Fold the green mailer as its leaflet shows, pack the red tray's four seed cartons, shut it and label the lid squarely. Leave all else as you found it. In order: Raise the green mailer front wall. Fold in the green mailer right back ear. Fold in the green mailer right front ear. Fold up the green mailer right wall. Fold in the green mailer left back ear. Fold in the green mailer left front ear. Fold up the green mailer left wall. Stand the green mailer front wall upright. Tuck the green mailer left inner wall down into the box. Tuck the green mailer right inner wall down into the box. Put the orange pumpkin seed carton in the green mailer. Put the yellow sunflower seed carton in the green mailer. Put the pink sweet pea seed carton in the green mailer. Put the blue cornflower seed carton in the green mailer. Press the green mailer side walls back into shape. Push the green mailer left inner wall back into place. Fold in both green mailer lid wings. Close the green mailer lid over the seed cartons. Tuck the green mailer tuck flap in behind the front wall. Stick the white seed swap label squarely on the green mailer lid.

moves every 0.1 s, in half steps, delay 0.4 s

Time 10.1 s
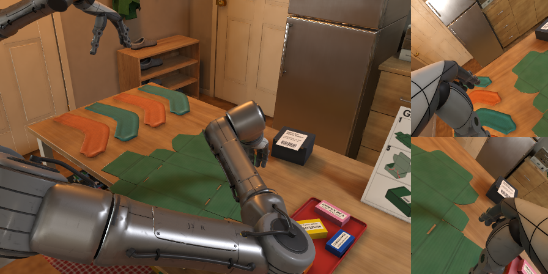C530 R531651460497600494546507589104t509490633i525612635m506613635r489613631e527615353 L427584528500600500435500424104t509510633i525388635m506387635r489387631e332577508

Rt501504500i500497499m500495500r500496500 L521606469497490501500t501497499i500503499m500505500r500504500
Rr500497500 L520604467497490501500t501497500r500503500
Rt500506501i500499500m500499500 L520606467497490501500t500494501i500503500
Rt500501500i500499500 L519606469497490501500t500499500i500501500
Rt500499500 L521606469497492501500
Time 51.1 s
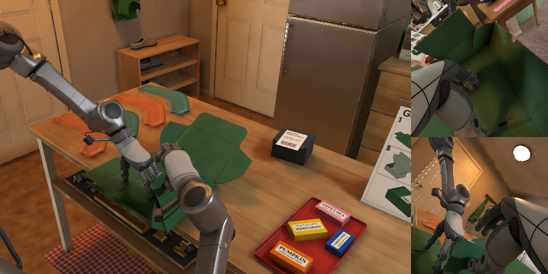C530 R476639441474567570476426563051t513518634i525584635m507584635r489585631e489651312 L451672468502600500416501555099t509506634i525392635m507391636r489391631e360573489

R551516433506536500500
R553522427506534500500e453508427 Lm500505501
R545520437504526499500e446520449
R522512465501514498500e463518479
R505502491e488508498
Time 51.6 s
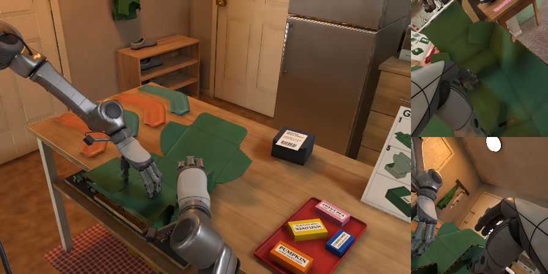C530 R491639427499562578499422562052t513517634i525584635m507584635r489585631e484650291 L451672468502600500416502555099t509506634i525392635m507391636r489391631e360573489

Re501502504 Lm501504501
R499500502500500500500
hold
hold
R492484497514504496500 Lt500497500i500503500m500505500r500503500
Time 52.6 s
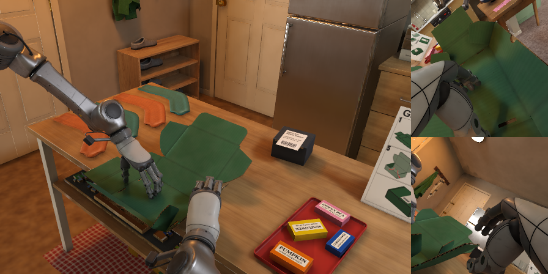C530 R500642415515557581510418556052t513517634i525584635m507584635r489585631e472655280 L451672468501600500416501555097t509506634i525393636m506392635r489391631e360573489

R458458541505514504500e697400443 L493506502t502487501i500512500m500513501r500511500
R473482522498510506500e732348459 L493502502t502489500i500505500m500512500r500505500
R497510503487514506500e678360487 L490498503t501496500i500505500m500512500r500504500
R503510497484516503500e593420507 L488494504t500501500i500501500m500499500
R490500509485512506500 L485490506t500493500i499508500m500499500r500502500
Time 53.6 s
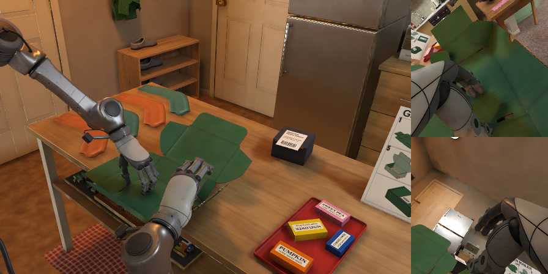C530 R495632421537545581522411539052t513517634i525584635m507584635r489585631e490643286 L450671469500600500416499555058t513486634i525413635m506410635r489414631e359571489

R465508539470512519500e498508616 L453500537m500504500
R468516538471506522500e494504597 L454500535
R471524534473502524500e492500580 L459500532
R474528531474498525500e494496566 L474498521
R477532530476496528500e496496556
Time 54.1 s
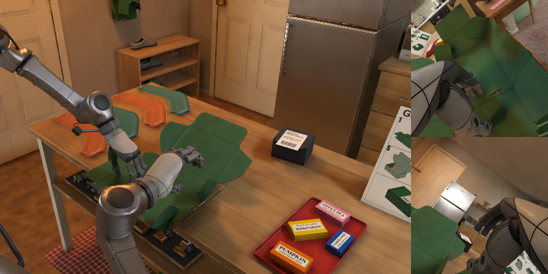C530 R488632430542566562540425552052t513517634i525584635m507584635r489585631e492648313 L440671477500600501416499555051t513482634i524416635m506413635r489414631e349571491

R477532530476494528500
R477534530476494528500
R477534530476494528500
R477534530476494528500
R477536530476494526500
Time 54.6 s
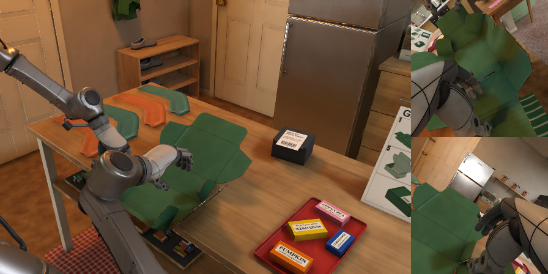C530 R480639439528587542554450567052t513517634i525584635m507584635r489585631e490648333 L430671485500600500416500555051t513483634i525416635m506416635r489415631e341572492

R478538528478494526500 L499496497500498500500
R482552521482496521500e490500524 L497488503493486502500
R486566516486496516500e487508508 L493478508487474502500
R493574508493498508500e484516490 L490474511484468503500
R497574501 L489474513482468502500
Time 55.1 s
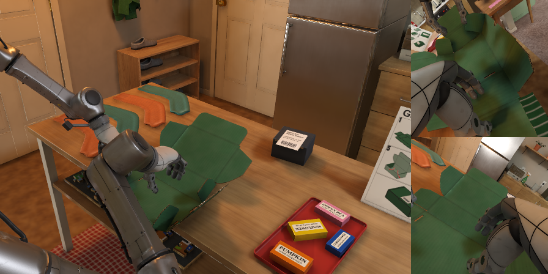C530 R472651448500598519559485579052t513517634i525584635m507584635r489585631e487647346 L430671485499600501416499555051t513483634i525416635m506416635r489415631e341571492

R499556496 L490474511482468502500
R499536496 L492474512482466502500
R501516498 L493478514484466503500
R499512496 L494482517484468503500
L499486521484468503500
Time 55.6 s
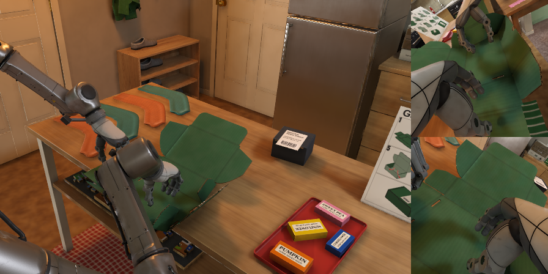C530 R468667452487599507558502582052t513517634i525584635m507584635r489585631e483650347 L429667487498600491408502538051t513483634i525416635m506416635r489415631e337569492

Rm500502502 L503490522484466503500
L502492524484466503500
Rt500501501m500502503 L504494525484468503500
L507498528484466503500
Rt500501500m499503503 L509502529485466501500
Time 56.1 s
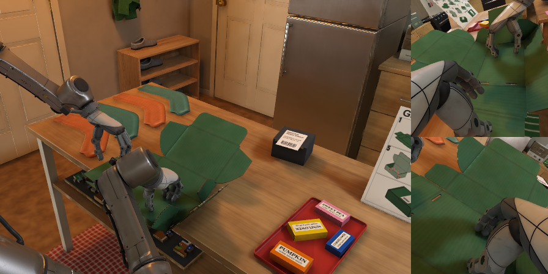C530 R469672452488599509558500582051t513517634i525584635m507584634r489585631e482652345 L427661491502596473400503506051t513483634i525416635m506416635r489415631e331567491

L512504527485466501500
L516504529487466502500
Rm500504503 L524508527489466502500
L531512528490464503500
L537516528492464504500
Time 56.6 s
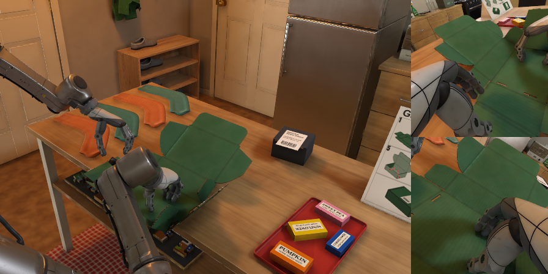C530 R469672452488599509558499582051t513517635i525584635m507583634r489585631e482651345 L428660498508592462403499477051t513483634i525416635m506416635r489415631e330567491

Rt500499500m500505503 L543518528494464504500
L547518529494464504500
Rm500506503 L546518526497464503500
L531510515499478502500r500499500
hold
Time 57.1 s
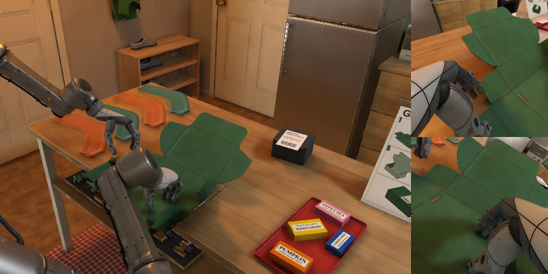C530 R469672452488599510558499582050t513518634i525584635m506583635r489585631e482652345 L434662505520587455415493448051t513483634i525416635m506416635r489415631e335569492

Rm499507504
hold
hold
Rm500507503
L502500501
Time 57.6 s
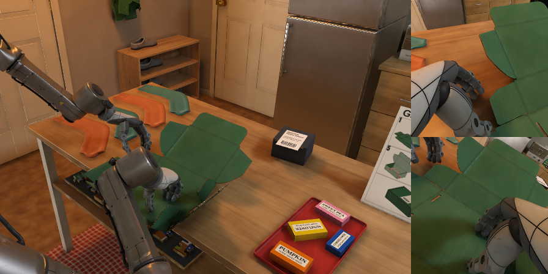C530 R469672452488599510558499582051t513517634i525584635m507583635r489585631e482652345 L445667512529586457431488428051t513483634i525416635m506416635r489415631e344571492

Rm500508503 L502500501
hold
hold
Rm500509503 L532506475500498500500
L556512454498498499500
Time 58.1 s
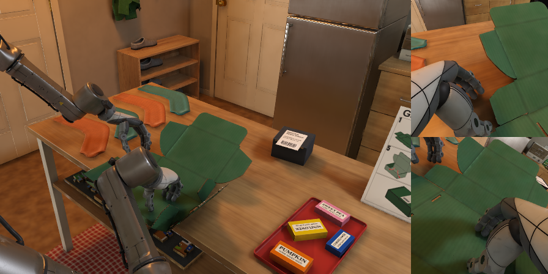C530 R469671452489599510558499582051t513517634i525584635m506583635r489585631e482652345 L444667512529586458431488428051t513483634i525416635m506416635r489414631e344571492

L543506454492500493500
L509494467486500485500
Rm499510503 L484486480483500477500
L475482485480500472500
Rm499510502 L466478476484500480500
L459476460489500488500i499501500
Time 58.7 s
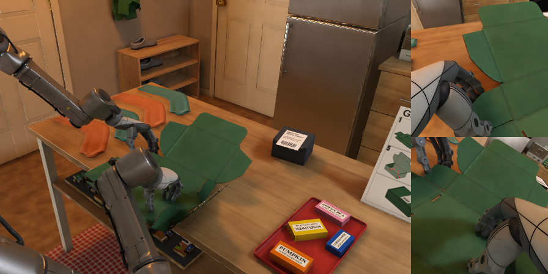C530 R469671452488599510558499582051t513517634i525584635m507584635r489585631e482652345 L452668505531584456431488428051t513483634i525416635m506416635r489414631e349574491

L459476448
Rm500510503 L461482442
Rm500510503 L472486435504498499500
L487490432509494503500i500503500
L513488437519492507500i501504500
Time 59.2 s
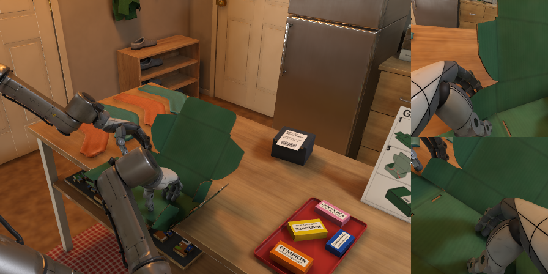C530 R468672452488599510558499582051t513517634i525584635m506584635r489585631e482652345 L446663498544571446430490430052t513483634i525414636m506416635r489414631e330584492

L541482449526490509500e554480508
Rm501510504 L561484464529488508500e577480510
L572490481527488507500i500502499e593490507
L574504494522492503500e590508502
L573512502516494501500e584518497
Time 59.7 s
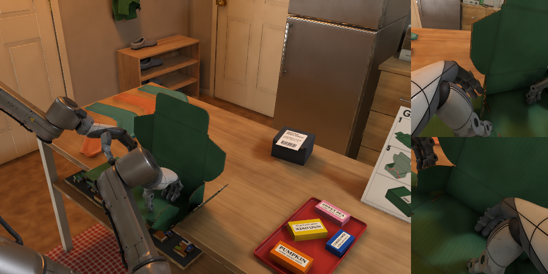C530 R468672452488599509558499581052t513517634i525584635m506585635r489585631e482652345 L441659483546576453433494426052t513483634i524414636m506416635r489414631e321584491

Rm500511503 L561524506511494499500i500499500e563530494
L550530509507496498500i501498501e551536492
Rm499511503 L535530508505498498500i501497501
L528524505
L516514501503498499500i500499500m500499500
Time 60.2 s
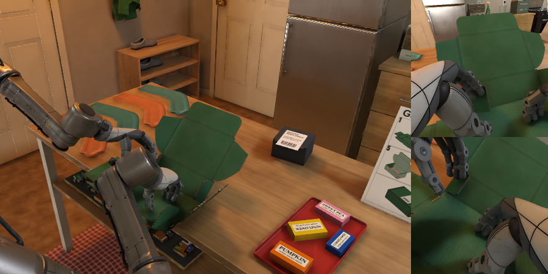C530 R469671451488599510558499581051t513517634i525584635m507584635r489585631e482652345 L458659479545585474440508420049t513483634i525419635m506416635r489414631e341584492

Rm500512503 L502502501
L470474500497502503500
L443452506490506505500
L429456522480510502500e425444510
R501514498 L425470540472514497500e416458505
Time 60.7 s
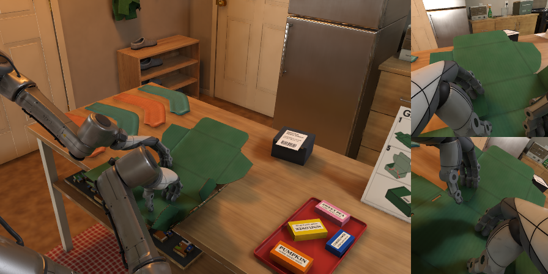C530 R468671452488599510558499581051t513517634i525584635m506584635r489585631e482652345 L467665481547586479442512419051t513483634i525416636m506416635r489415631e350591490

L423480558470512494500e413474500
L418484565477510492500e417482497
Re501506503 L412494540486504491500e407508489
Rm499512504 L407508506493498489500
L408524466500494487500
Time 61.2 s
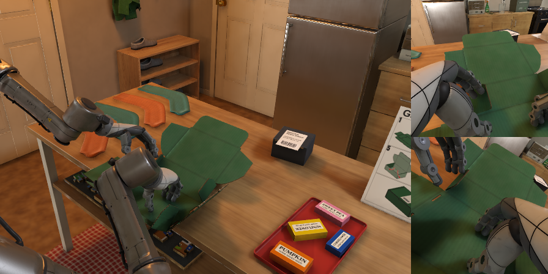C530 R468671451488599510558499582052t513517634i525584635m507585635r489585631e482652345 L453657485545583466437502422051t513483634i525415635m506415635r489414631e335581492

L411536440505490487500
L415540428505486487500
L422540426505486487500e400592434
L454536425505490487500e437582444
Rm500513503 L493532428503494491500e479574463
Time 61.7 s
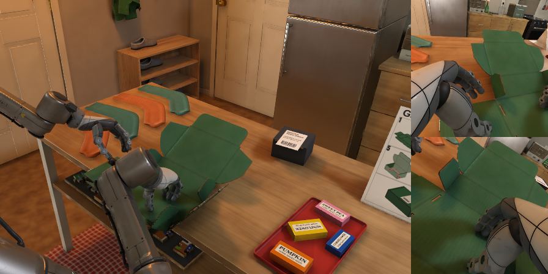C530 R468671452488599510558499581051t513517634i525584635m506584635r489585631e482652345 L430657490551575457436499423051t513483634i525415635m506415635r489414631e308587488

L530520451e518554491
L548502483e540526512
L550484515e543498523
Rm500513503 L545472537e540480526
L547474542e543480528
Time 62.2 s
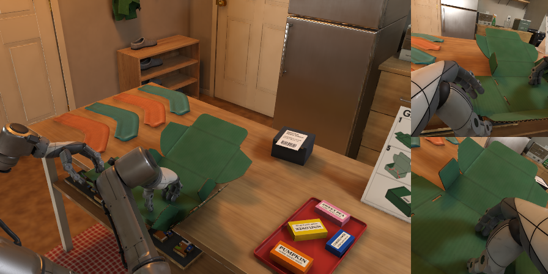C530 R468671451488599510558499581052t513517634i525584635m506585636r489585631e482652345 L416666472562571466444509418051t513483634i525415635m506415635r489414631e288608474

L555480536e553482529
Rm501512503 L562486522504500508500
L568486505507502515500t500497500
L562482473509506522500
L545478448510506527500t501496500
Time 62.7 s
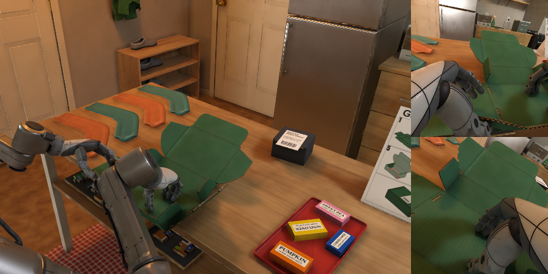C530 R468671452489599510558499581052t513517634i525584635m506585635r489585631e482652345 L428663476562570466444509418053t513485634i525415635m506415635r489414631e298609479

Rm500512503 L525484433510506527500
L513496426507506522500e564464516
L505510430505506516500
L500520439501504511500t500501500
L496528450500502506500
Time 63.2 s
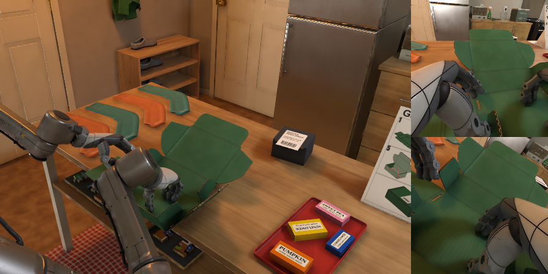C530 R469671452489599510558499581052t513517634i525584635m507585635r489585631e482652345 L442660474551580468440506420051t513483634i525415635m506415635r489414631e319598488

Rm499512503 L497528459499502504500t500503500
L498518476
L498504493t499504500
L498484518501498498500t499504500
L496468543502496494500t499504500e477468505
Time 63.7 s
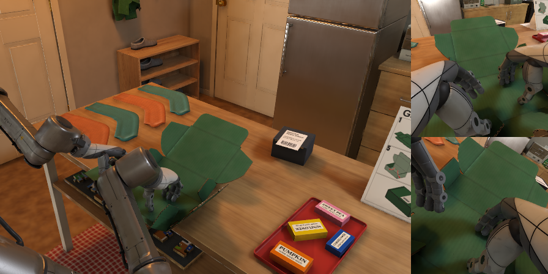C530 R469671452489599510558499581052t513517634i525584635m507585635r489585631e482652345 L443663458539587469437501422049t514480634i525415635m506415635r489414631e330597490

Rm500511503 L481464561498496487500
L462468567495494479500
L438474570493494477500t500500501
L424478567497494478500t500499500
L428486549509496480500e399508467
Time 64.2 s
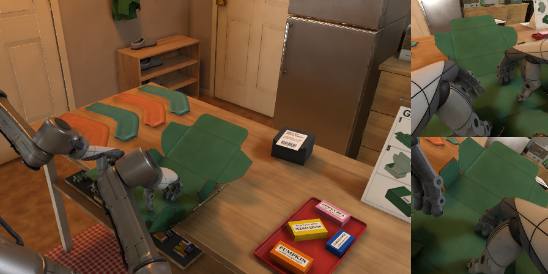C530 R468671452488599510558499582052t513517634i525584635m506585635r489585631e482652345 L442662459540586469437501422052t513483634i525415635m506415635r489414631e329596490

L440496528524498485500e424522468
L457502508534498488500e445536470
L468506500536498489500e461544472
L476508496536500489500e471542475
L477508494537500490500e474538476
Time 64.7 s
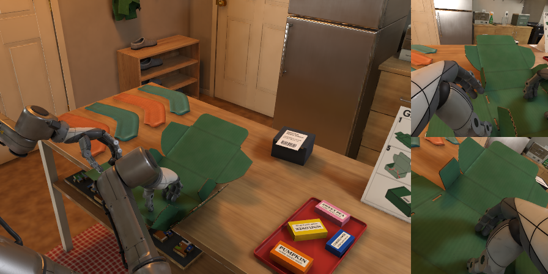C530 R468671452489599510558499581052t513517634i525584635m506585635r489585631e482652345 L429655475555578469442510419052t513484634i525415635m506415635r489414631e302595484

Rm499510503 L477508492538498488500e477540475
L477510492538498488500
L477510492537500490500
Rm500510503 L479510493535500491500
L489506496521500495500
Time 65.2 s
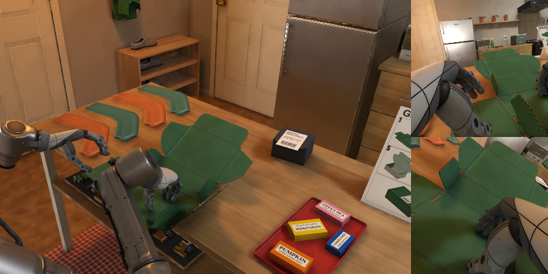C530 R468671452488599510558499581052t513517634i525584635m507585635r489585631e482652345 L419656478564577496445542428052t513483634i525415635m506415635r489414631e291604478

L497504497507500498500
hold
hold
Rm500510503 L492502497516500495500
L482506496532498492500e493518489
